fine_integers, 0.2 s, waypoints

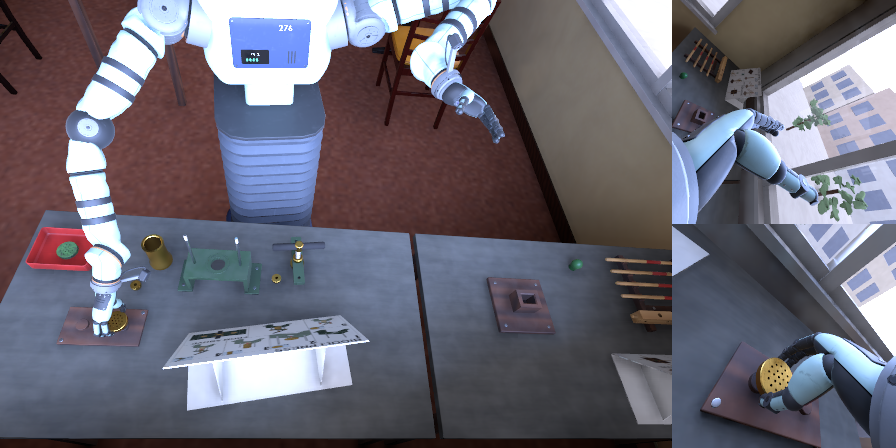R 548 -441 55, 0 0 -100, 91 -42 0, 47, tips 13 8 105, 20 68 105, 5 68 105. L 457 361 617, 94 -28 17, -33 -88 35, 81, tips 13 10 103, 18 -89 104, 3 -89 105. Base. Camera 954 -74 1094, -52 21 -83, 18 98 13
54827,-44080,5457,26451,16913,43,4742,1316,803,10459,2002,6817,10503,521,6793,10512,45685,36106,61710,17546,611,19767,8060,1271,1027,10333,1784,-8898,10428,340,-8947,10526,0,0,0

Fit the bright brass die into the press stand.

53993,-43599,6683,26450,16917,46,3241,1395,2437,10273,1907,5922,10404,526,5894,10327,45674,36129,61705,17538,621,19763,8060,1269,1025,10334,1784,-8896,10429,340,-8945,10527,-5,9,3
